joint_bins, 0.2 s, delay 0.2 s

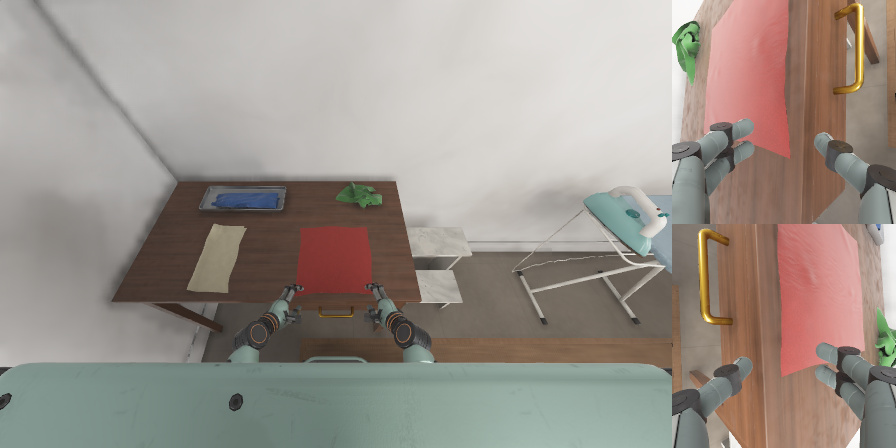R joints -31 -8 98 33 -30 -37, 365 -122 830, 65 32 -69, 73 0 69, 59, tips 0 -39 146, 12 38 146, -12 38 146. L joints -31 -3 98 41 -31 -41, 362 136 830, 64 -36 -68, -72 0 -69, 56, tips 0 38 146, 12 -36 147, -12 -36 147. Torso joints 877. Base. Head 0 55. Camera 123 0 1633, 57 0 -82, 0 -100 0

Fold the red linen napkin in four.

132 128 117 135 135 118 121 128 128 128 128 128 128 128 128 128 131 126 115 137 141 116 115 128 128 128 128 128 128 128 128 128 128 128 128 128 128 128
